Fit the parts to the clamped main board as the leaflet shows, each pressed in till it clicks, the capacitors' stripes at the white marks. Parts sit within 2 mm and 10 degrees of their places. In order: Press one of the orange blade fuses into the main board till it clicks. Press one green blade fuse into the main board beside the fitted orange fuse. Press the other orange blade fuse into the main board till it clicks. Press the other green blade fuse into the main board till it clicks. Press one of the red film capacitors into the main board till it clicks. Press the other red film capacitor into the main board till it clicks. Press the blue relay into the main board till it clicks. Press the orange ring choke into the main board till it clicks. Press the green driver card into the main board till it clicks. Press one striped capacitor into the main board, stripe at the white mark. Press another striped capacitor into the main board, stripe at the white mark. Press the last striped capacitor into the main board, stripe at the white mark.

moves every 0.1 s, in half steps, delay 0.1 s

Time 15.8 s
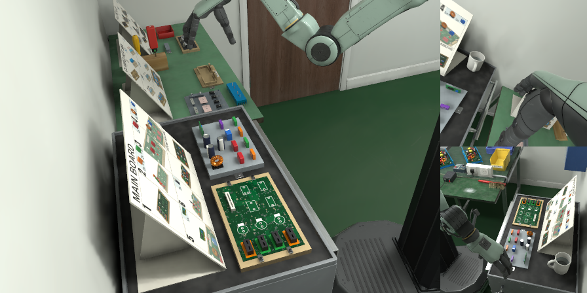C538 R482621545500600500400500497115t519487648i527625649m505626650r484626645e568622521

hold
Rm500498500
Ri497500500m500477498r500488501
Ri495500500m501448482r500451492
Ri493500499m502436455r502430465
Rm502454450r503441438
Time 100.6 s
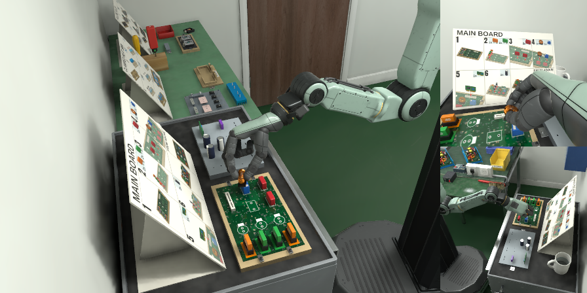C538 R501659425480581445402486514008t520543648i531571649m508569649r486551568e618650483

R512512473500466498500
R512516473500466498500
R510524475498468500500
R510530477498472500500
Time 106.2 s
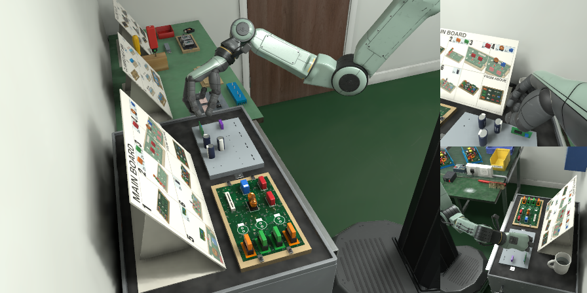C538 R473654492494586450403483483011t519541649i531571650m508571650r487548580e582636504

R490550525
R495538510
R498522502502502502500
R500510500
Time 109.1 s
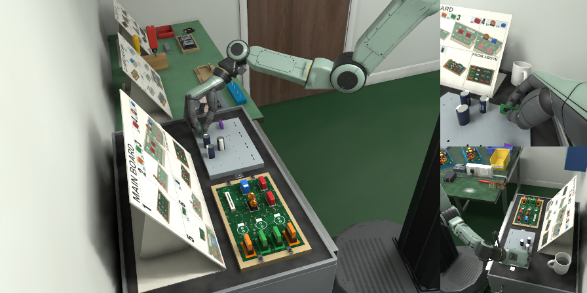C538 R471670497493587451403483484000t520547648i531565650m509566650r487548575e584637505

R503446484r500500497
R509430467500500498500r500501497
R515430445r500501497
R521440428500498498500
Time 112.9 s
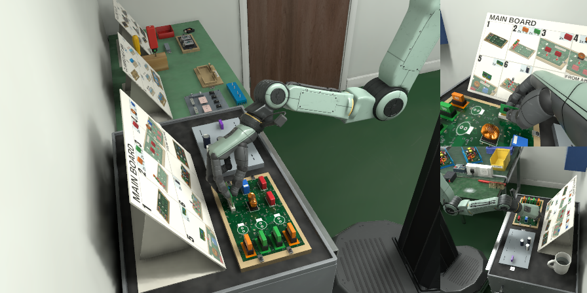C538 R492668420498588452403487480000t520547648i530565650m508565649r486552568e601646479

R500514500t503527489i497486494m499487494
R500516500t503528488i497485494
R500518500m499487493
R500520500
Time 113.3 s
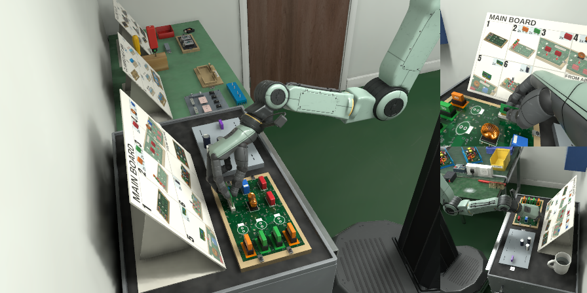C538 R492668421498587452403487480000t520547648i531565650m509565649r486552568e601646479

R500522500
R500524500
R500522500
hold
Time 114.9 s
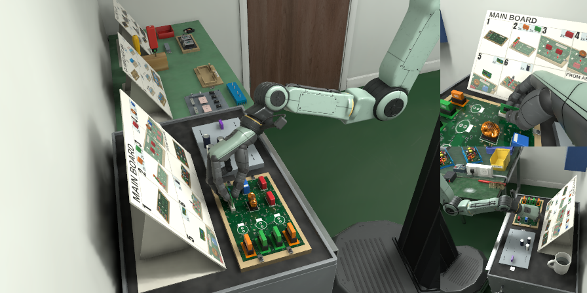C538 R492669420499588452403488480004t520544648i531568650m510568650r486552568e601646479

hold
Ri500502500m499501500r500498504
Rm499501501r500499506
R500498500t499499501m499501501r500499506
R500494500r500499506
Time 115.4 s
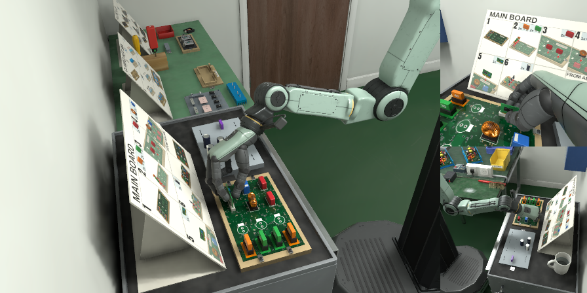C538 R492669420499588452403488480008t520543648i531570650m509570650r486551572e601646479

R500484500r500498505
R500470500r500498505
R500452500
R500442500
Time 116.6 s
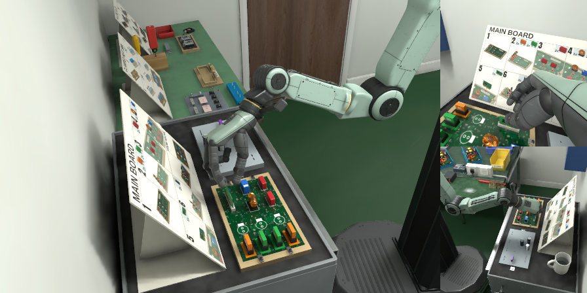C538 R492657420499588452403488480027t519528652i530588654m507559639r487548580e598645478

Rt501459496i494537495m500493453
Ri493520495m501500473
Rm501500490
Rm501501496
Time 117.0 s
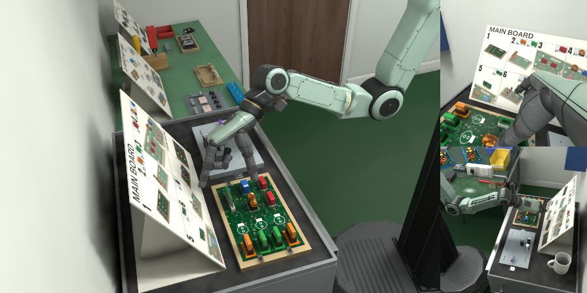C538 R492657420499588452403488480080t520488648i521624649m507551593r487548580e598645478

hold
R500500504t500507501i499497501
R497500512t500511501i499494502
R494498522502498502500t500513501i500491502
R491498533506496503500t500511500i500490501
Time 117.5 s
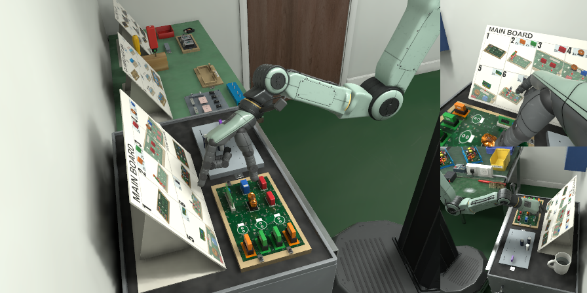C538 R491657421499588452403488480074t520494649i519622649m508553590r487548580e598645479

R488498541510494501500t500511500i500490500
R486496549516492501500t500511500i500491499
R483496551520490504500t500511500i500491500
R486496547520488504500t500511500i500491500
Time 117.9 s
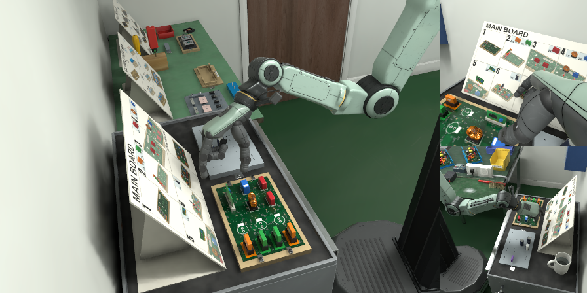C538 R488657432499592461404488474050t520510649i520607650m508553590r487548580e594643481

R488498543520488504500t500509500i500490500
R488496539522488506500t500509500i500490500
R489496537522488506500t500508500i500490500
R489496537522490506500t500509500i500490500
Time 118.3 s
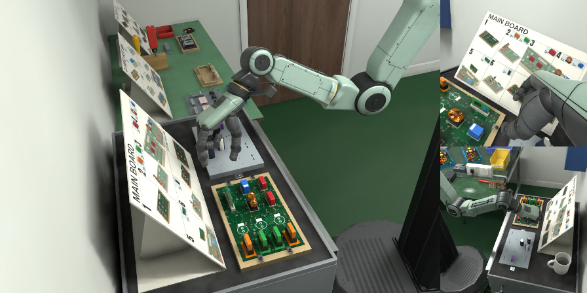C538 R486657442498597475408489463032t520522649i520594650m508553590r487548580e589641482

R489498535520490506500t499509500i500489500
R491500533520488506500t500503500i500494500
R491498531522488506500t500503500i500494500
R491498531521490508500t500503499i500495499m500500499
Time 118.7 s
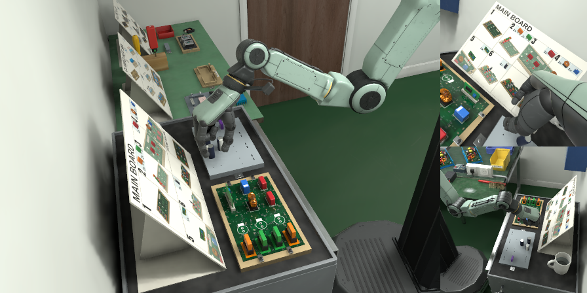C538 R483656451495599490412491454019t519530649i520584650m508553590r487548580e587640483

R491500531519490508500t501513497i502486497m500500497r500501498
R493500532519490508500t500502500i500498500m499500500r500501500
R493500530519490510500t501505499i501494499m500500499r500500499
R493502530519490510500t499495501i499505501m500500502r500499501
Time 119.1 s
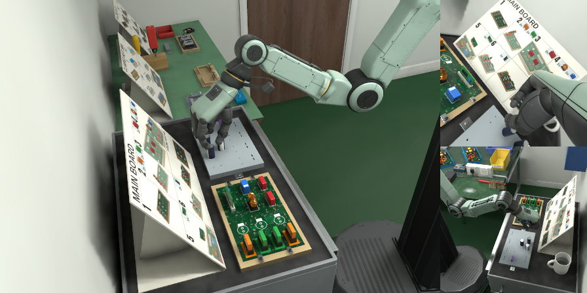C538 R481656458489599505416494446008t520537648i521576649m508552588r487549579e586640483

R493502530519490510500
R493502530519490510500r500500501
R493502530519490510500
R494504528519488512500
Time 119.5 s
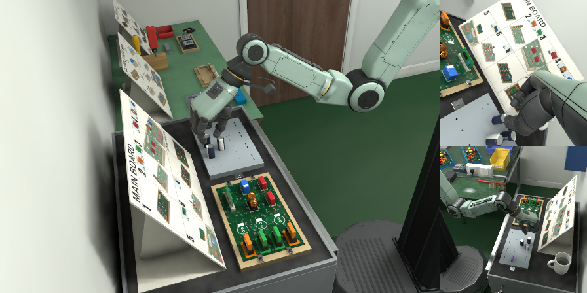C538 R479657466481596518421496438013t519534648i520579650m508553590r487548580e588641484

R494506528519490512500
R495508530517490512500
R495508530517490514500
R496512528519490514500
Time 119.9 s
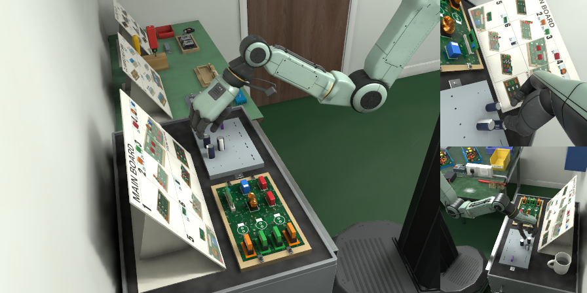C538 R477658473470591529427498432013t519533648i520579650m508553590r487548580e591642485

R496516524517492512500
R496518518511494509500
R497516512507496507500
R499512506
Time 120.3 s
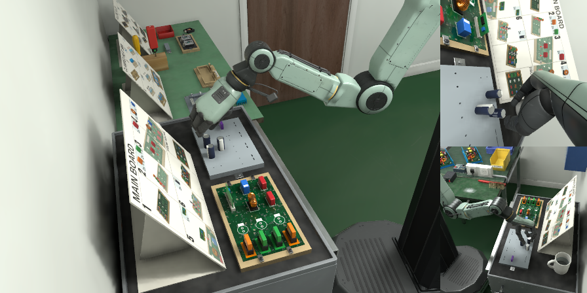C538 R476661478461585537431500428013t519533648i520579650m508553590r487548580e595644486

R500506502
R500504500
hold
hold
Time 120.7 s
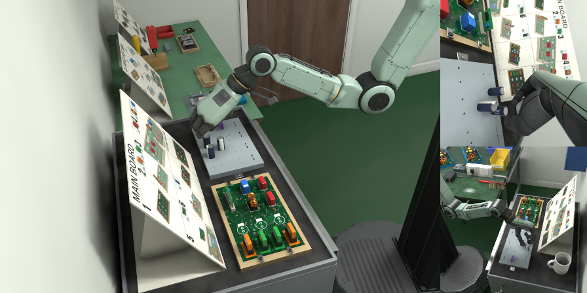C538 R476662478460584537431500427013t519533648i520579650m508553590r487548580e596644486

hold
R500514500
R500526502
R500528502
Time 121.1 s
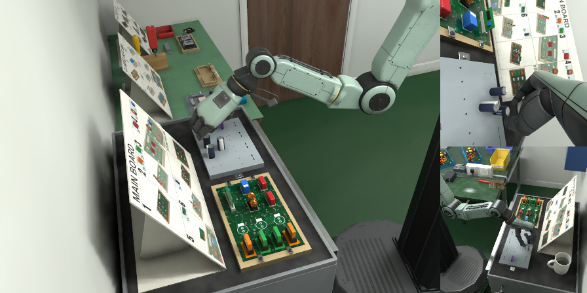C538 R476665478461584537431500427013t519533648i520579650m508553590r487548580e597645486

R500522500
hold
hold
R500500500
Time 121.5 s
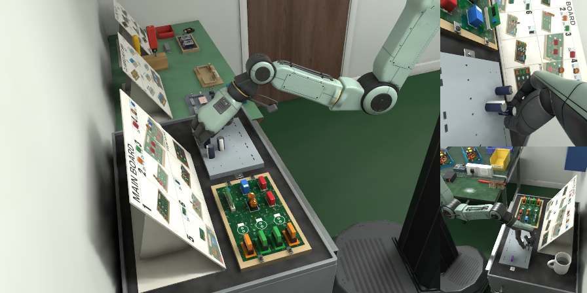C538 R476668478460584537431500427013t519533648i520579650m508553590r487548580e598645486

Rt500503500i500498500
Rt500505500i500496500
hold
Rt500504500i500496500
Rt501500500i500499500
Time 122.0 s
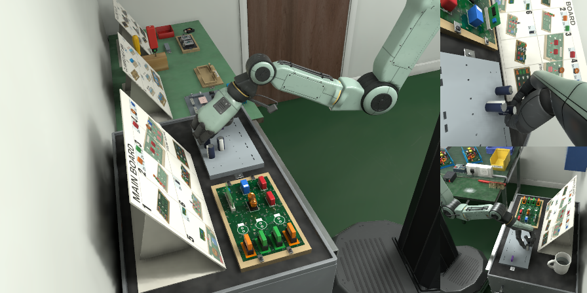C538 R476668478461584537431500427008t519537649i521576650m508553590r487548580e598645486

Rt501508498i501492498m500500498r500500498
Rt502516495i503484495m500499496r500500496
Rt502522492i504479492
R500492500t502521493m500500496r500500496
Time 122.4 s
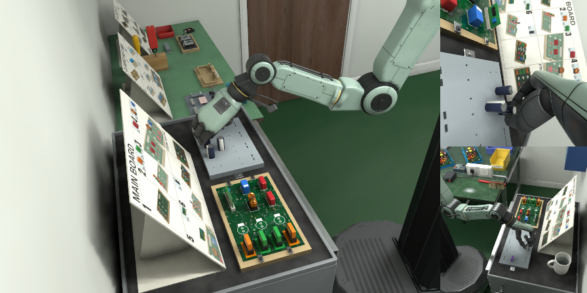C538 R476668478460584537431500427005t520539648i522574650m508552587r487548576e598645486

R500476498t502521493i503479492m500500496r500500497
R503456488m500500496r500500497
R509436471i503480493m500500496r500501497
R515430447m500500496r500501497
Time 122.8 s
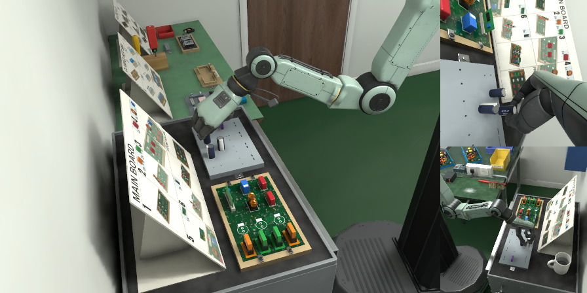C538 R477659475460584537431500427005t519539648i521573649m508552582r487549573e595644485

R521438426
R526452412m500500496r500501497
R527464404
R527474400
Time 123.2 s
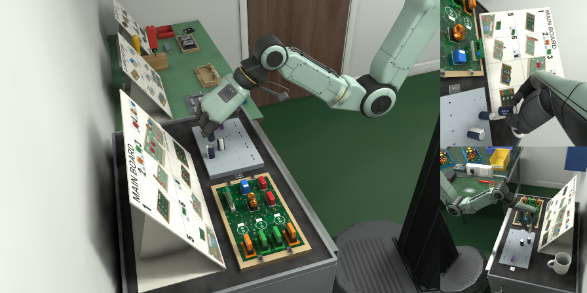C538 R482648457460584537431500427005t519539648i522574650m508552577r486550569e593643478

R529482398t504521493m500502499r500501498
R529490398500500500500
R529496398
R529504398
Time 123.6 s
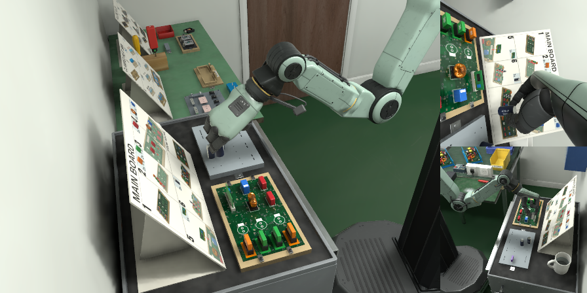C538 R488645434461584538431500428006t519539648i522574650m508554576r486551567e594642469

R527510400
R527518400
R529526402
R528538408
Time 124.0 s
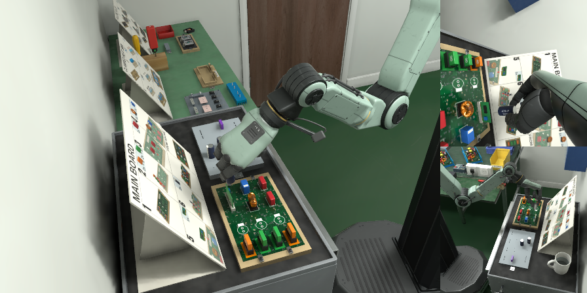C538 R495649412461584538431500428006t519539648i522574650m508554576r486551567e595640460

R523550418
R518558437498500500500
R512558461t505521493i502480493
R506548480
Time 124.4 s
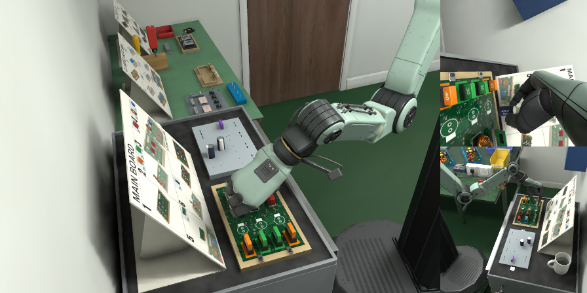C538 R499661397461584538430500428006t519539648i522574650m508554576r486551567e598640455

R503534494
R502518500
R502508502500500500500
R500502500
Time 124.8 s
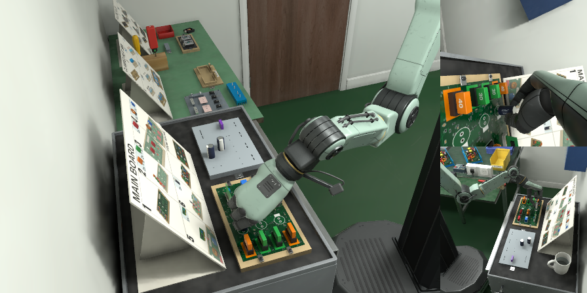C538 R499666396461584538431500428006t520539648i521574650m508554576r486551567e599640456

hold
hold
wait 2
R500500504498500502500
R497500506496500504500
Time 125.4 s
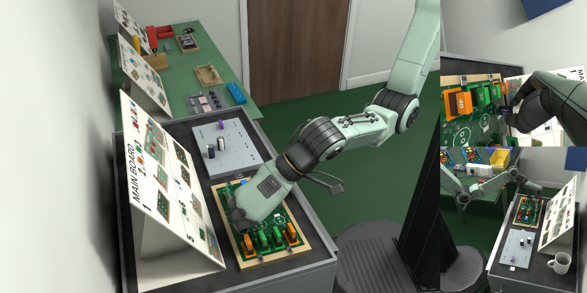C538 R499666396460584537431499428006t520539648i521574650m508554576r486551567e599640457

R498502504
R500504502
R502504500
R502506500
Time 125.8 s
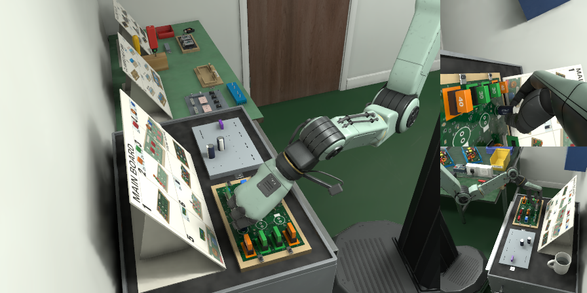C538 R499667397460584536431498428006t520539648i521574650m508554576r486551567e600641457

R500508500
R500512500
R500514500
R502518502
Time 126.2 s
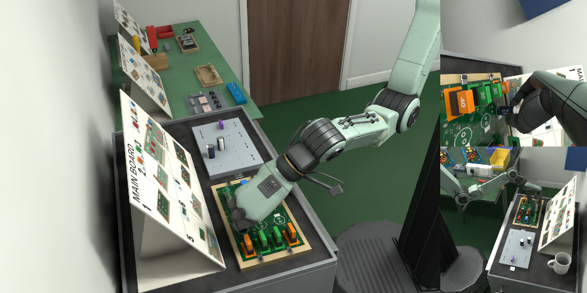C538 R499668396459584536431497428006t520539648i521574650m508554576r486551567e600641457

R502520502
R500520502
R500520502
hold
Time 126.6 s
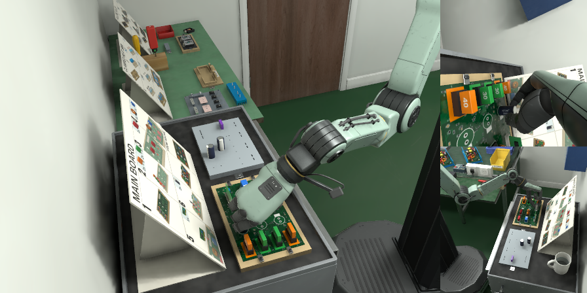C538 R499669396459584536431497428006t519539648i521574650m508554576r486551567e600641458

R502516502
hold
R500516502
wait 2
R500508502
R498502502t503516495i502484495
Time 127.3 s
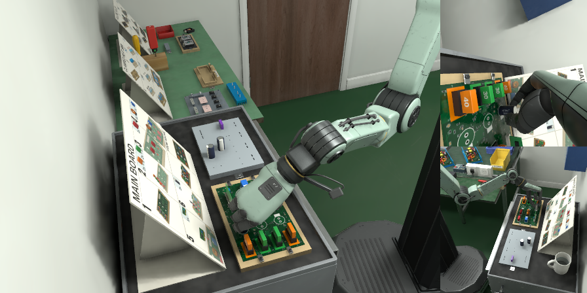C538 R499669397459584536431497428006t519539648i521574650m508554576r486551567e601641458

Rt501505499i501494499
Rt499500500i500501500
Rt499500500
Rt500500499i500501500
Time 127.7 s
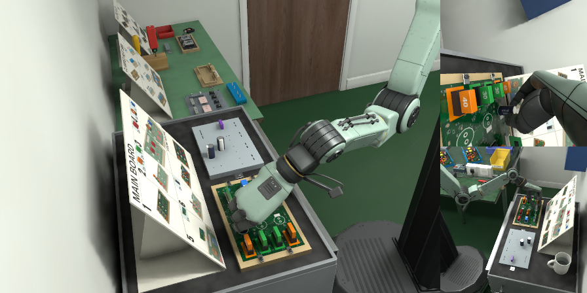C538 R499669397459584536431497428008t519538648i521576650m508554576r486551567e600641458

Rt500499500
Ri500501500
Rt500499500
R500498500
hold
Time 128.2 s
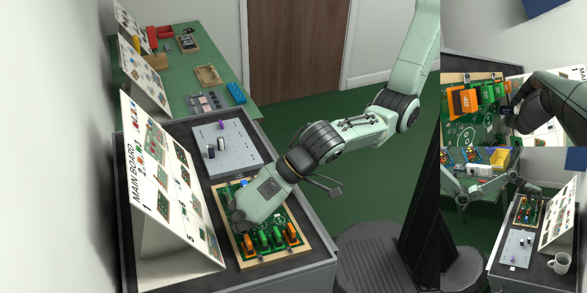C538 R499669397460584536431498428010t519536648i521577650m508554576r486551567e600641458

R500494498t501499500m500498504r500498505
R500482500i500501500m500499504r500497508
R498468504t500497501i499502500m500499509r500497508
R494460522500490500500m500501506r500499507
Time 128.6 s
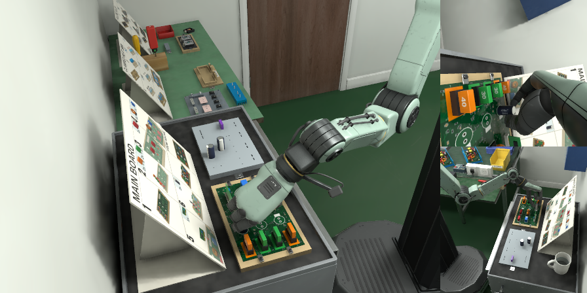C538 R499666397459584536431498428011t520535648i521578650m508553580r487548573e600641457

R490458543500478500500m500500503
R487468559500470500500m500500503r500501503
R484480567500466498500m500500503
R482490571500464498500
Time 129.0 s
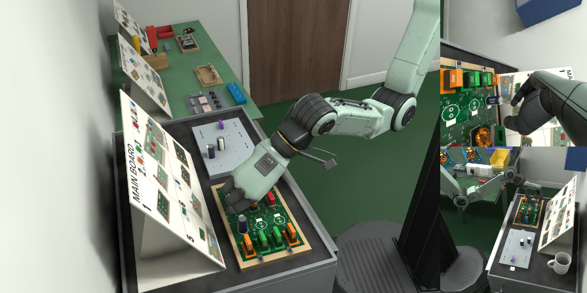C538 R496658406453584529445498417014t519533649i520579650m508552586r487548579e600643465

R482492569500464500500m499500503
R482494569502466500500
R482494569502466498500m500500502
R482496571500466498500
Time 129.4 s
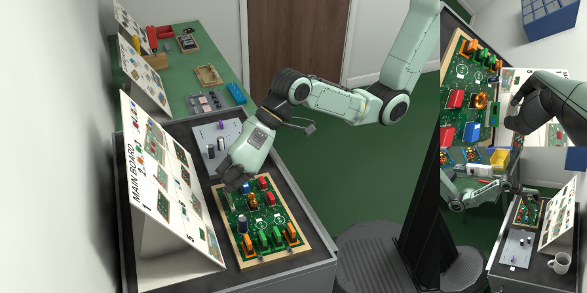C538 R492656421447584515470499405014t519533649i520579650m508552589r487549579e598644474

R482498571500466498500
R482500569500466498500
R480500568502464500500
R480502568502464500500
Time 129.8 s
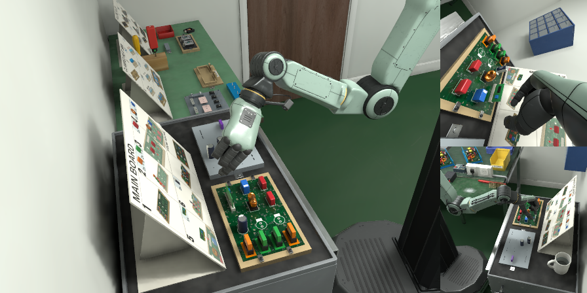C538 R488656436445584501497498400014t519533649i520579650m508553590r487549579e592642481

R480504568502466498500
R480504568502466498500
R480506568500466498500
R480508568500466498500
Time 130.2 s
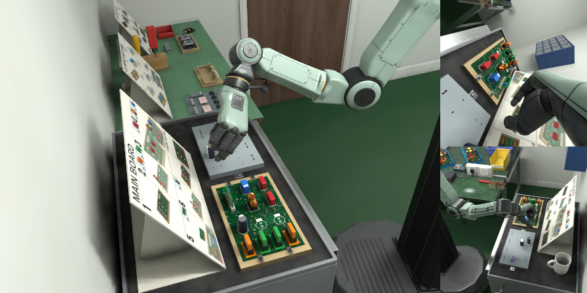C538 R484656451446583486524499403014t519533649i520579650m508553590r487549579e581638488

R480510568502466498500
R482516563502468498500
R485520551502474498500
R489518531502484498500
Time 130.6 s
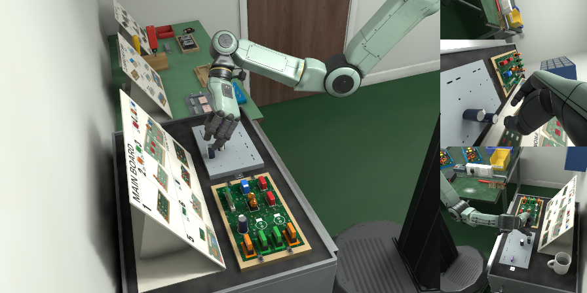C538 R480660464452584473548499412014t519533649i520579650m508553590r487549579e571630495

R497514514
R500510504502498500500
hold
hold
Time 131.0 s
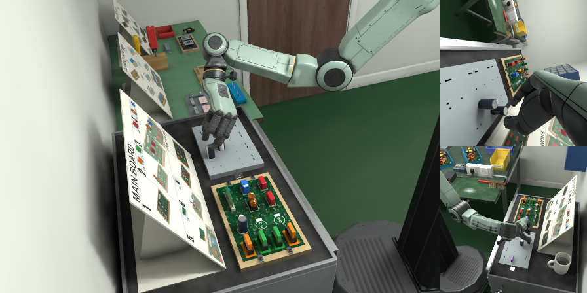C538 R479662467454584471553500415014t519533649i520579650m508553590r487549579e569629496

R500514500
R500528500
R500528500
R500520500
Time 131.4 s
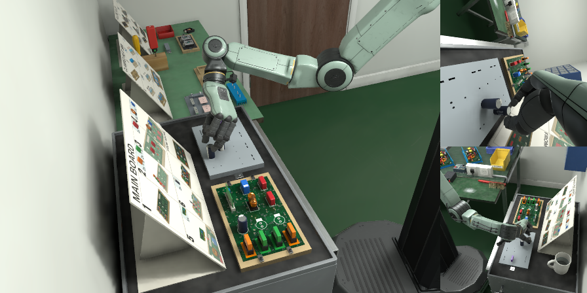C538 R479666467454584471553500415014t519533649i520579650m508553590r487549579e570629496

R502512500
hold
hold
Rt500503500i500498500
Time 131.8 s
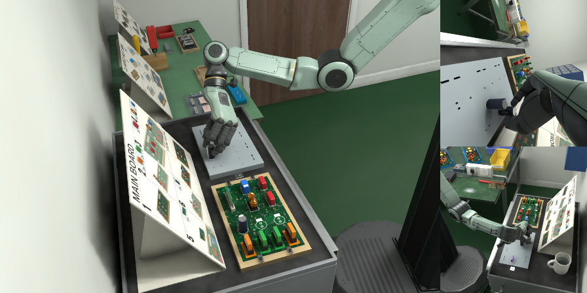C538 R480668467454584471553500415014t519533649i520579650m508553590r487549579e570630496

Rt500506500i500495500
hold
Rt500506500i500495500
Rt501504499i501496499
